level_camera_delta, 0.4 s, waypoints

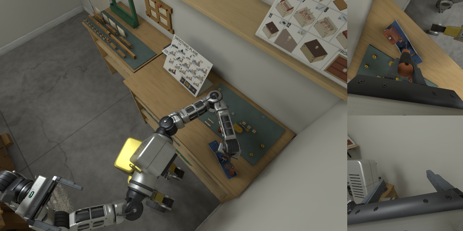R -367 638 30, 92 24 -31, -30 -7 -95, 110. L 225 1129 329, 5 99 10, -92 1 40, 31. Base. Camera 1321, -6 88 46, 100 7 0

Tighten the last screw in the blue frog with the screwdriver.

R500500500 L499500500500394499469 B500500500
